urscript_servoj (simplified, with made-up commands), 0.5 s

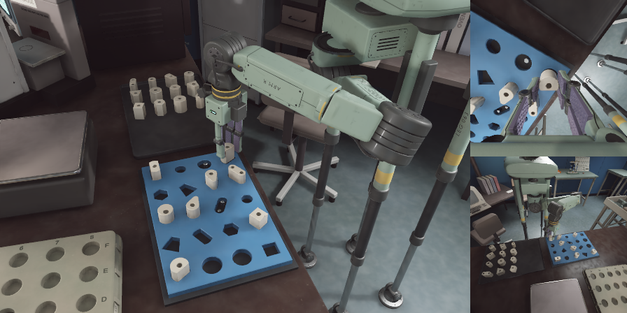R joints -82 102 67 132 66 99 6, 540 73 63, 0 0 -100, -87 -50 0, 32. Torso joints 604. Base. Camera 753 801 659, -23 -73 -64, -95 31 0
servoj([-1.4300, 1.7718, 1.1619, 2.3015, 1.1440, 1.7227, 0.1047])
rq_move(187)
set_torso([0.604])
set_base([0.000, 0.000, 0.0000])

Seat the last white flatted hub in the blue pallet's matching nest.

servoj([-1.4334, 1.7612, 1.1850, 2.3191, 1.1657, 1.7077, 0.0912])
rq_move(201)
set_base([0.000, 0.000, -0.0001])
